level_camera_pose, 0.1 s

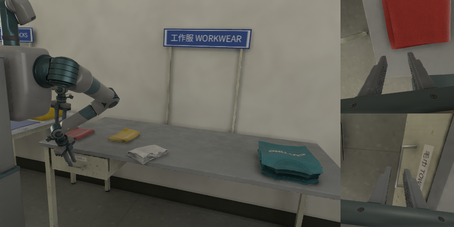R -588 649 1362, 12 92 39, 26 -40 88, 27. L -753 469 1576, -12 99 3, 95 12 -28, 45. Base. Camera 1375, 1 22 98, 100 -5 0
R353662591512592539526460588027 L312617644488599503595512472045 B500500500

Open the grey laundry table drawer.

R353665592
